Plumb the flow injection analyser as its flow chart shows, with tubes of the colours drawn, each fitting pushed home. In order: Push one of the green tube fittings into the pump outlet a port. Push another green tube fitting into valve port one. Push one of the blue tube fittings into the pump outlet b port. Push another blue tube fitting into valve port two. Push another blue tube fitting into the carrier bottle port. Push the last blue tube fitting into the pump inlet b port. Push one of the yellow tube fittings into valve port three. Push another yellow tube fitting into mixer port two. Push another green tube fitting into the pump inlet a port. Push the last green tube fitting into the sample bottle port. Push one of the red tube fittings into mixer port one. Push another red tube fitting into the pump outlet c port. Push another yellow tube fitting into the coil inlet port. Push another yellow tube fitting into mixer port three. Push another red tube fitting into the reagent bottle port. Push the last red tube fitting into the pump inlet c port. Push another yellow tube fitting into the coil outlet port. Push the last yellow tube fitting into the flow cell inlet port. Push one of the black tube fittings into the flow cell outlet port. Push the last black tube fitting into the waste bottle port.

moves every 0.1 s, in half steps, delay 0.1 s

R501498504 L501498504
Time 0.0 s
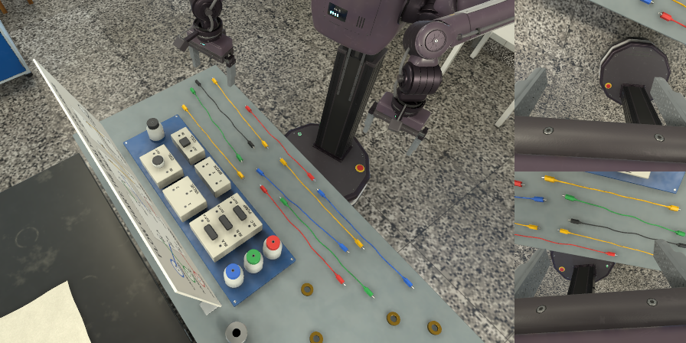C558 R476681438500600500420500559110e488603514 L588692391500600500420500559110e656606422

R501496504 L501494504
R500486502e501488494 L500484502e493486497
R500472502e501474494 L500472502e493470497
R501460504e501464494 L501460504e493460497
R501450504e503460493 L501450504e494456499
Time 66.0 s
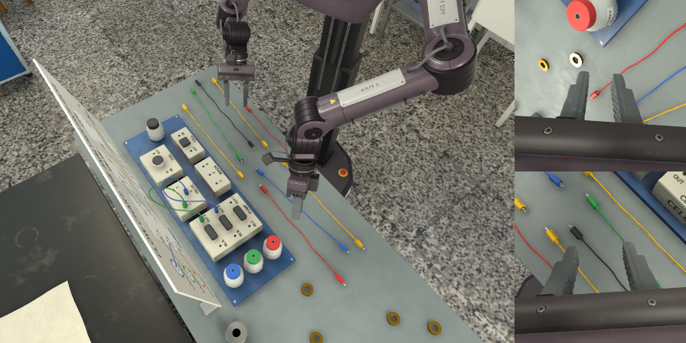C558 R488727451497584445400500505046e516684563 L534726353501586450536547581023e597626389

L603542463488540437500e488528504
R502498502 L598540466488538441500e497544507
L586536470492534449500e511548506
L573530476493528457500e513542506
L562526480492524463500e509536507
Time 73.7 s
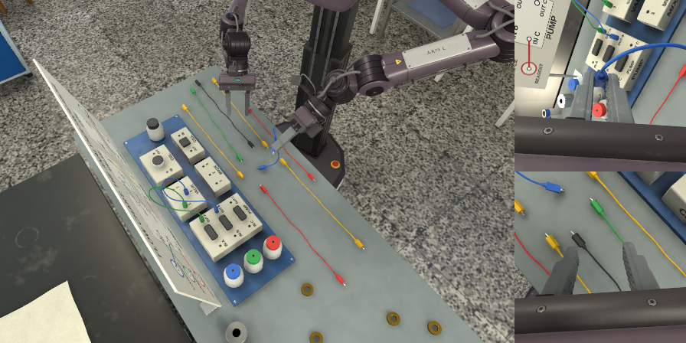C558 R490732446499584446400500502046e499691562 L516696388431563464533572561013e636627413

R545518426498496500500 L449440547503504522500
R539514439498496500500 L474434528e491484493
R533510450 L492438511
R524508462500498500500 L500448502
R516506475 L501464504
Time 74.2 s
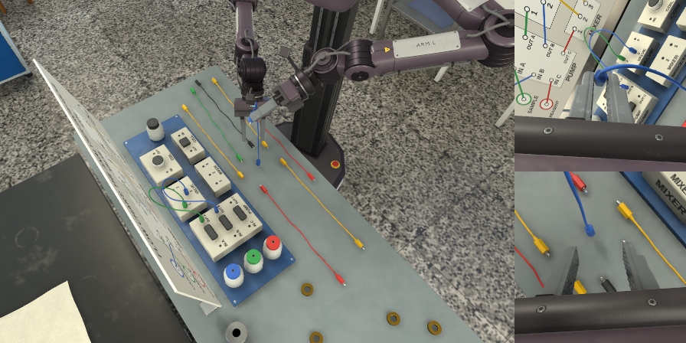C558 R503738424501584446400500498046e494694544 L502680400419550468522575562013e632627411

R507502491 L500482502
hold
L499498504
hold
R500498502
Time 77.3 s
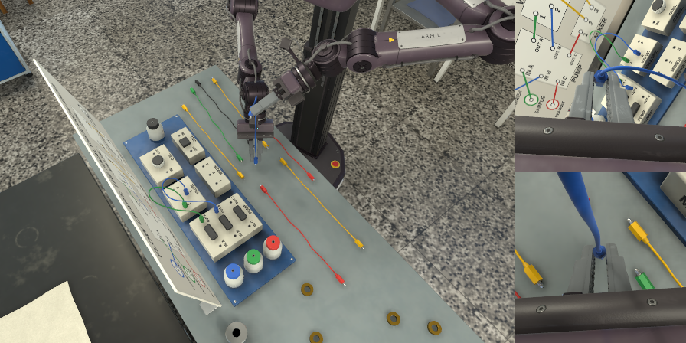C558 R504750414501584446400500497011e494694533 L502676401419550469522575562013e633625411

hold
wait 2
Re489496494
Re462492490
Re441486483
Re436482480
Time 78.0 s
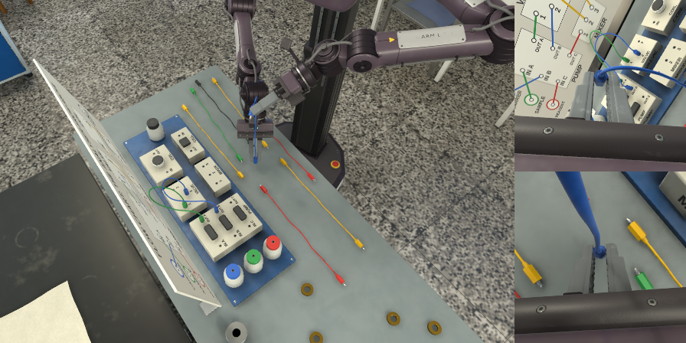C558 R504750414501584446400499497011e490693533 L502676401419550469522575562013e633625411

Re437478476
Re439476473
Re442472469
Re446468466
Re450464464
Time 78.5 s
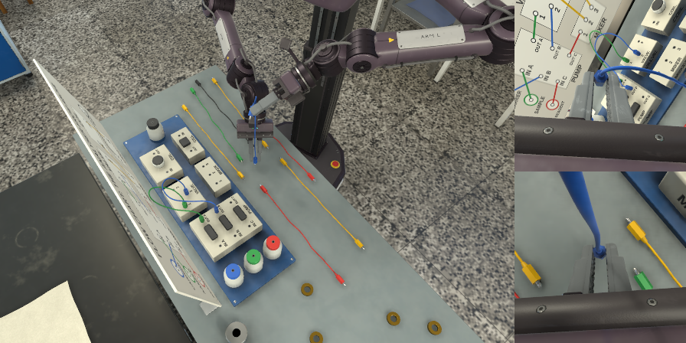C558 R504750414501584446400499497011e472687527 L502676401419550469522575562013e633625411

Re454462463
R494488501e460464468 L497506494504496501500
R483464497e471474482 L492522475516486501500
R472436490 L485540456531474501500
R457414485 L480556436542462499500
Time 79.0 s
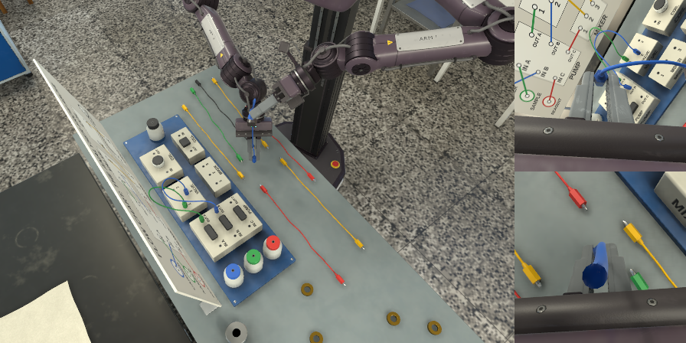C558 R502746413501584446400500497011e460678519 L501678398420551467518571568013e631626410

R442404479500494500500 L476566425551454500500
R429408473500480500500e470466478 L475570419555452499500
R424414470500470498500 L477568421553454500500
R425426472500464498500 L480562428547458501500e431520487
R429440475500464500500 L484554440541462502500e434516490
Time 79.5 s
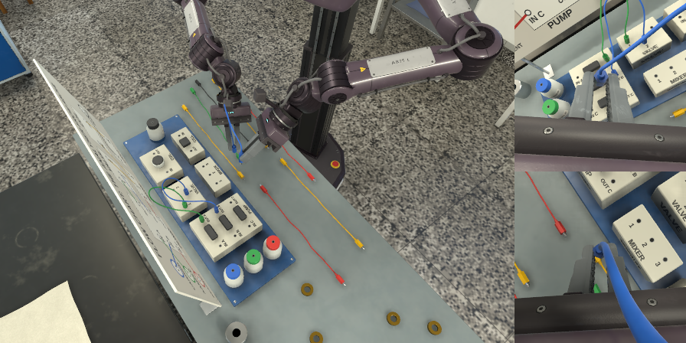C558 R486722406509584446401500484011e453670516 L495696377435568466484532593013e615632405

R440450479500468500500 L488542451535468501500e441518495
R455460483498474500500 L492534461528474500500
R466470487498482500500 L493526471520482501500
R477480494500488500500 L495516483514488500500
R489488498 L499504492
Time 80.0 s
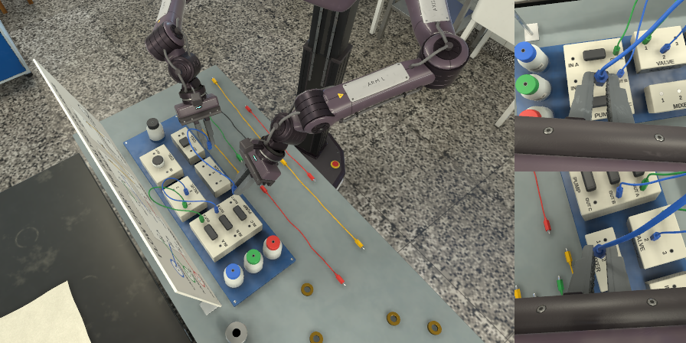C558 R471710400523583450409500458011e448660510 L491708363443577471458503591013e601636404

L502498500500498500500
hold
hold
hold
hold
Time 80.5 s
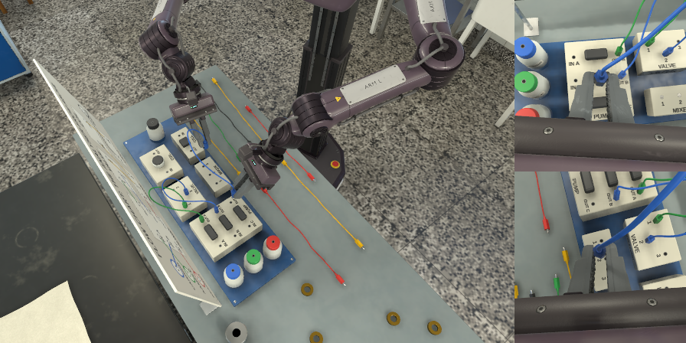C558 R469709400525583451410500456011e448658508 L490709362444578472456500590013e600637404

B500503498
B502509496
B503517492
B504525489
B506532486
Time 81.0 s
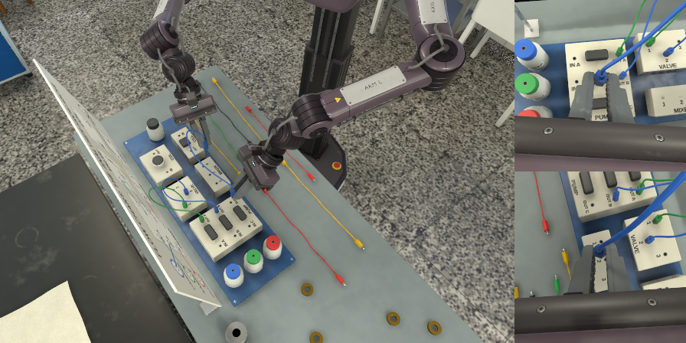C558 R469709399524583450410500457011e450658507 L490709361444578472457501590013e601637400

R508498499 B508539483
B508544480
B509549478
B510553476
B511557475
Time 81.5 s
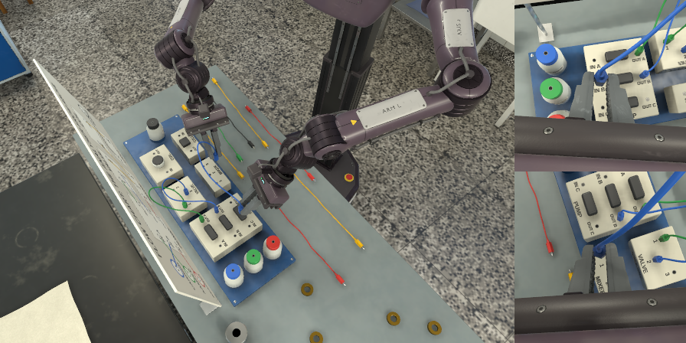C558 R477709390521583449407500462011e465658499 L495709351442578476462501593013e608637382

B512559474
B512560473
B512561472
B512561472
B512559473
